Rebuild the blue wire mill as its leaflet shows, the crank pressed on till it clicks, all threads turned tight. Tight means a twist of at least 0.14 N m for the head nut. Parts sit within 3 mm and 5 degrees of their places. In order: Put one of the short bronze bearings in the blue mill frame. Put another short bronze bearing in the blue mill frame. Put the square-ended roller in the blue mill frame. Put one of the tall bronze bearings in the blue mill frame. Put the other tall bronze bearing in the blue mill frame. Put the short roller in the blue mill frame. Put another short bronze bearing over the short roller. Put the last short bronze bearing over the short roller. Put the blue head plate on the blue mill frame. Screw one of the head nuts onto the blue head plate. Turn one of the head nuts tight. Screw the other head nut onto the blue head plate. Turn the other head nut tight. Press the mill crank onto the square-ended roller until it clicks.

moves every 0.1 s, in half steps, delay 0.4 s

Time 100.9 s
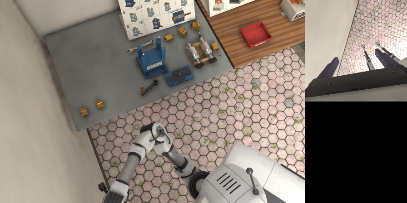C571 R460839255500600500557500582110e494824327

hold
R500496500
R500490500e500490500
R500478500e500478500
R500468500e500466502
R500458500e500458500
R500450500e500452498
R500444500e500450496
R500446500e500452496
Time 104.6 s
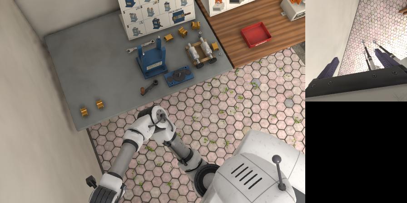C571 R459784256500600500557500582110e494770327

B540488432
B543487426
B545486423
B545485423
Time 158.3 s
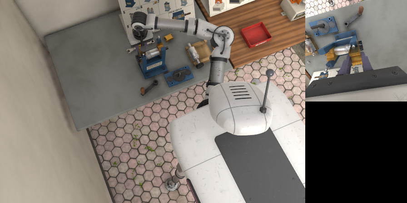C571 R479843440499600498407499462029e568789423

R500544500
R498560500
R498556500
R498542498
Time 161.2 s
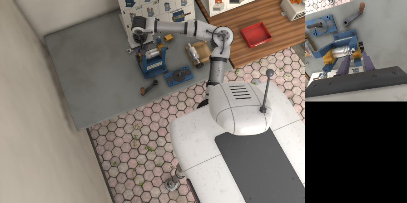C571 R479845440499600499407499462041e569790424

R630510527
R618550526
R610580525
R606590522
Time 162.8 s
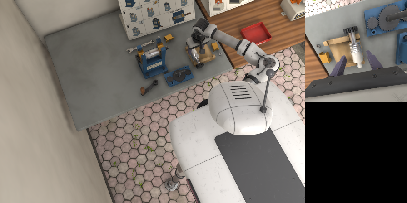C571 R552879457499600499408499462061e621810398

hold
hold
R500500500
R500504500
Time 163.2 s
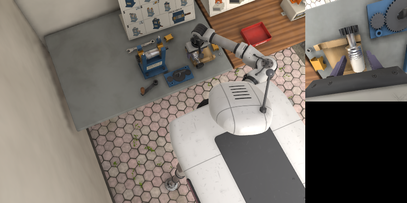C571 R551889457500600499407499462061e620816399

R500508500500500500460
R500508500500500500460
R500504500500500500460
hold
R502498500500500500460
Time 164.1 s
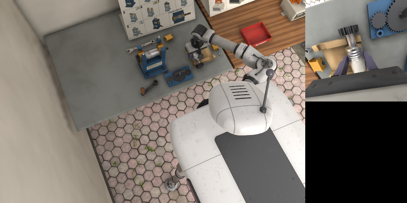C571 R551890457500600500407499462041e620816399

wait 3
R500468500
R496436502500502500500
R482406504500516500500
R463390506500532500500
R443382512500550500500e463450531
R428380517500562500500e450444537
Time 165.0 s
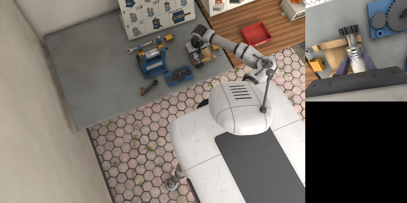C571 R551887457500600499407499462041e620813399

R420382518500568500500e438436540
R418380516502568498500e432428536
R416382514502568498500e429428531
R415386510500570500500e423428527
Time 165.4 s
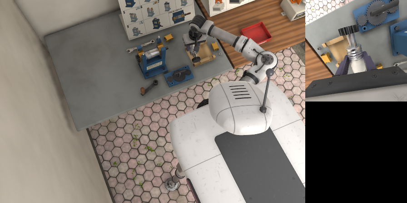C571 R545869458499600499402499482041e617806402

R402406490500574500500e423446527
R390430469500578500500e427470529
R383462444500574500500e429478527
R386482435500570500500e433494528
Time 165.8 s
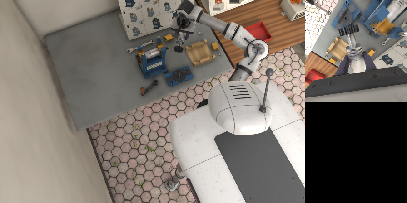C571 R526844461500600500407500536041e599789411

R402500436500560500500e441502524
R422512450500548500500
R457532472500528500500
R483546486
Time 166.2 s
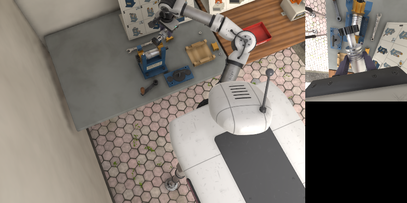C571 R507832456499600500433500574041e588784415

R500554498
R502546500
R500526500
hold
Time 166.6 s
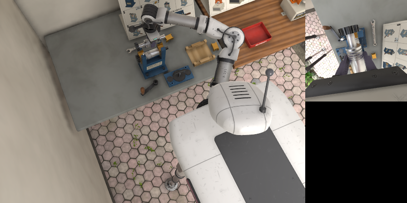C571 R490836445500600500461500592041e577785419

hold
R502490498
R502492498
R502496498
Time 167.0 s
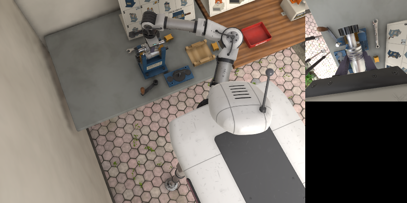C571 R490847445500600500462500592041e578789421

R502500498
R502504498
R502504498
R500504498
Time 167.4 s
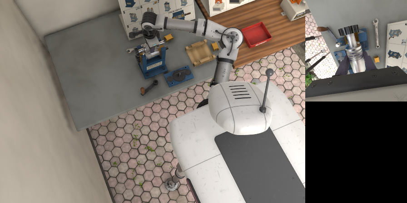C571 R490847445500600500462500592041e578789421

R500504498
R500504498
R500504498
R500504498
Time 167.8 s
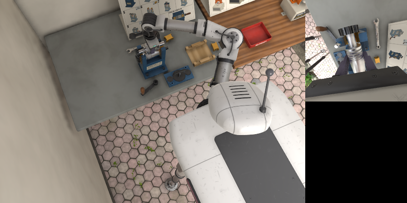C571 R490849445500600500462500592041e578790421

R500504500
R500504500
R500502500
R500502498
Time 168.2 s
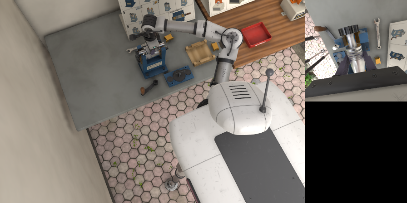C571 R490852445500600500462500592041e578791421

R502500498
R502498498
hold
hold
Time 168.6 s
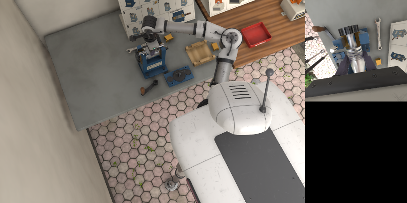C571 R490854445500600500462500592041e578792422

R500500498502500500510
R500500498502500500509
hold
hold
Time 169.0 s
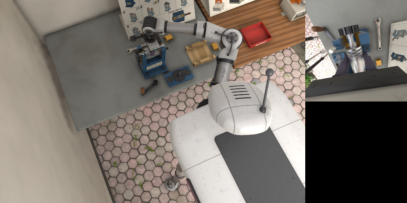C571 R490855445499600500462500592041e579792422

R500484500
R502452500
R507420507498500500500
R514402519498500502497e505474488
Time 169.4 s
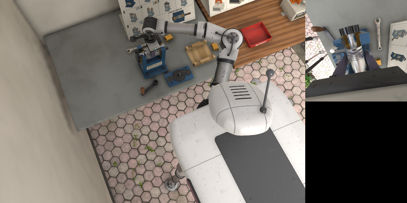C571 R490855445499600501462499592050e579792422

R530410547495498508500e517486488
R552436580493496513500e531506491
R567484597492496517500e540534498
R565538595492496519500e540560506
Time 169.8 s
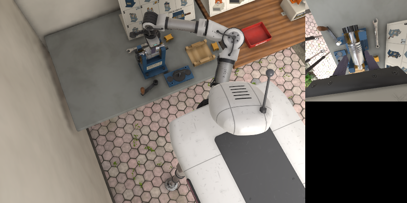C571 R491843446499600500462499592047e579788420

R556584584492496519500
R549608573492496517500
R546616567492496517500
R544616567492496517500
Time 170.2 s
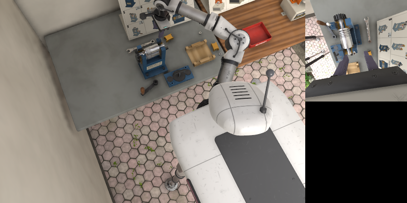C571 R502834461489599495460500591047e584789419

R544616567492496517500
R540614562492496517500
R531608549495496514500
R517598528497498508500
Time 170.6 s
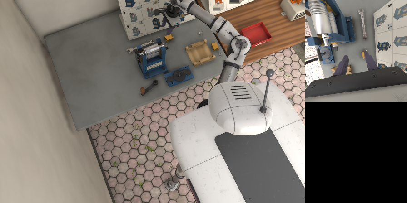C571 R512855476477597488457500590047e590805420

R507582511
R502564502
R500544500
hold
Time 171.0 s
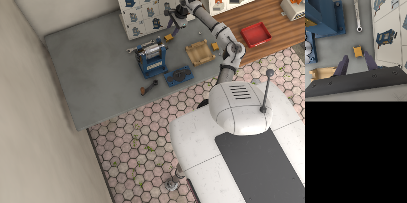C571 R519878488467593482454500589047e589822422

hold
R500498500
hold
hold
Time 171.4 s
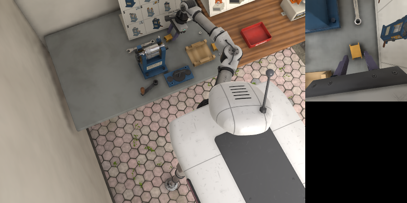C571 R519890488467593482454500589047e587829422

hold
R500500500
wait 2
R500506502
R500510504500498500460
R500508502500498500460
R500502500500500500460
hold
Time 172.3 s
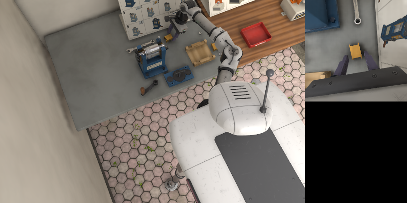C571 R519890489467593483454500589047e587829422

R500500500500500500461
hold
hold
hold
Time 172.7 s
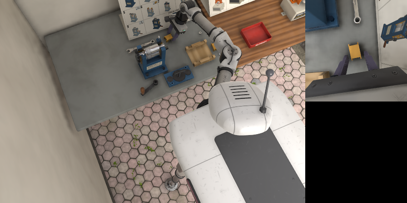C571 R519891489467593483454500589031e587830422

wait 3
R498468498500498500500
R497434494500492500500
R490398479498470500500
R482380460496446502500
R475368449496430500500
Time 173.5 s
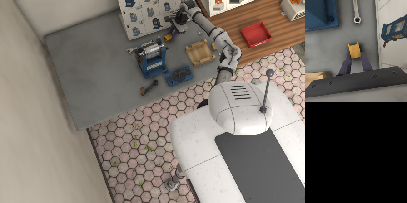C571 R519891489467593482453500589028e587829422

R475364447496424500500
R475362447496422500500e447418511
R477364448494422499500e441396502
R475366445496422498500e438380492
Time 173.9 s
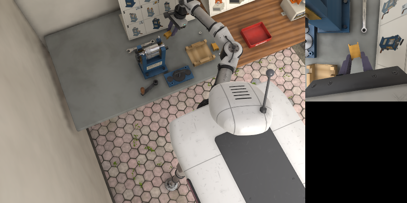C571 R517870483472592474433501574028e583817424

R470374439496422498500e441400488
R456410417496420498500e455434490
R447458404496424496500e467458491
R459514428498440496500e480486498
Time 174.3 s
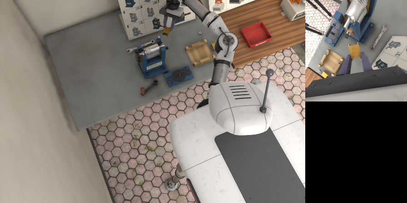C571 R513847474489592462406503535028e575804425

R481552466498458498500e489514507
R497568492498478500500e501528510
R500562500
R500534500
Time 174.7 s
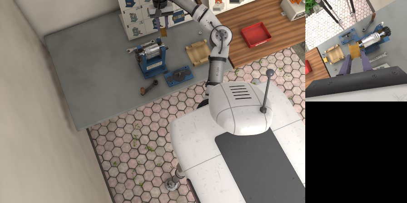C571 R505828458512591462402505480028e566788423

R500512500
hold
hold
R500502500
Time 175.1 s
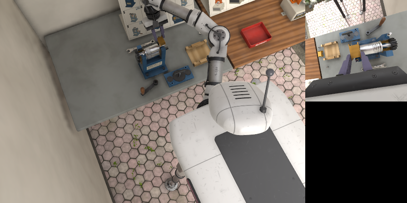C571 R502840454521591464408506461028e565791424

R500506500498500500500
R500510500
R498510500
R500508500
R502504502e498492498
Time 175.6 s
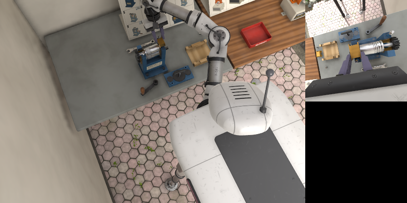C571 R502842454521591464408506462028e566792425

R502504502e498486496
R502502504e499484494
R502504502502500502500e504490496
R502502502501502506500e515496495
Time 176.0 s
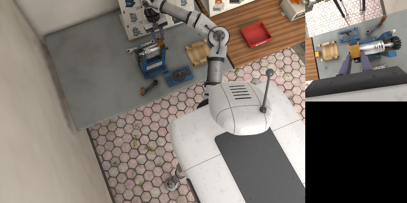C571 R502844454521591464408506462028e566793425

R502504500501500508500e521498494
R502506498501500508500
R502506498503500506500
R502504500502500504500
